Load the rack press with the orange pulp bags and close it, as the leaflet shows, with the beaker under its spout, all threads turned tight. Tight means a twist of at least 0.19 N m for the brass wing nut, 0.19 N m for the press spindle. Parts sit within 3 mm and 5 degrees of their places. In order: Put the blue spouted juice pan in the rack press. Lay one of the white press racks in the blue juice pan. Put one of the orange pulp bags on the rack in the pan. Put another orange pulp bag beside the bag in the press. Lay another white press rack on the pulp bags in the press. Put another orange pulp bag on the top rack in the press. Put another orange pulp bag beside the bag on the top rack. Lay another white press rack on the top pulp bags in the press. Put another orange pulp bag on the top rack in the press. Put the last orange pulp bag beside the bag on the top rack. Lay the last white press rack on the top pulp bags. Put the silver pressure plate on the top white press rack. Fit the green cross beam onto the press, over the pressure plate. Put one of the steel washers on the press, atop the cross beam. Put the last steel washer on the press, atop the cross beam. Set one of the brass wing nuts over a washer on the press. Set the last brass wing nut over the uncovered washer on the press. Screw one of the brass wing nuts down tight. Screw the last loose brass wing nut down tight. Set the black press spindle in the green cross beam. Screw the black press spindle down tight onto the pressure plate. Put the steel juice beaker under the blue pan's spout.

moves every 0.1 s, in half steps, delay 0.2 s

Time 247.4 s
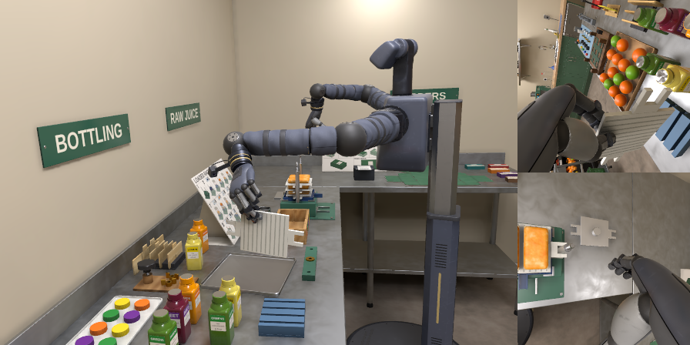C512 R563568731544586473448549570096t515476616i521618617m504618618r488618615l472615594e625518767 L485582503548584476543501590000t516462624i524447625m505447625r490458556l478459551e552540522

R477510403478528475500 L454482588503546505500
R477508403476526476500 L468488597503546505500
R475506404476526476500 L483496604503546505500
R472498406475526478500 L498500608503546505500
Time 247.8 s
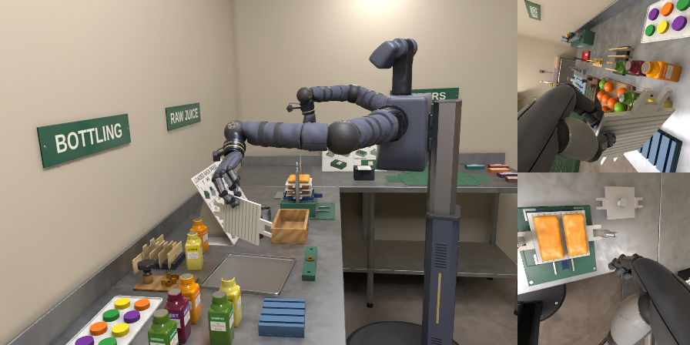C512 R559569711551572454471565570096t515476616i521618617m504618618r488618615l472615594e611517761 L475578518536586463569502573000t516462624i523447625m505447625r490457556l478459551e550539524

R467490408473528477500 L511500608505546504500
R460484411471528479500e449516461 L520498606505546504500
R452482416470528481500e452516460 L529496605505546504500t500468484
R442486424470526482500 L536494603506546502500
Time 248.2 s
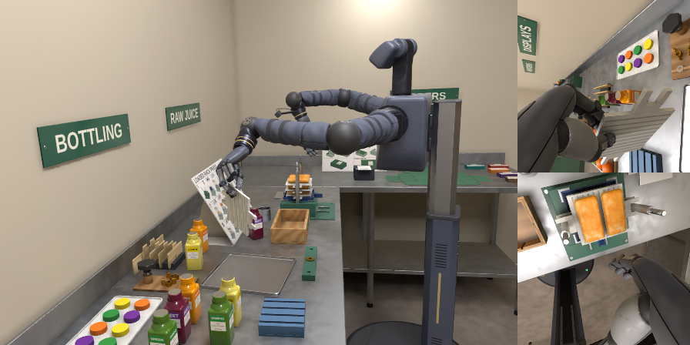C512 R552567690551552431497581559096t515476616i521618617m504618618r488618615l472615594e598521753 L474578541519587455589504545000t516462624i523447625m505447625r490457556l478459551e551539524

R434492430469526484500 L541490600506544502500
R426500434469528486500 L546484598506544502500
R423506439468528488500 L548478596506546500500
R419512442469526491500 L551474593506546500500
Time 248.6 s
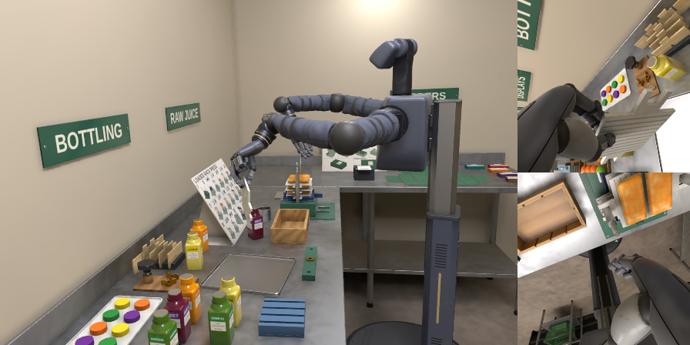C512 R536564671539525411520592535096t515476616i521618617m504618618r488618615l472615594e584529742 L482576565499589455600505508000t516462624i523447625m505447625r490457556l478459551e553539522

R438514456477520493500e471534458 L554470590508546500500e504490499
R469508478489512496500 L555468588506546500500e501488502
L555466588506546500500e494490506
L556464590507546498500e486492510
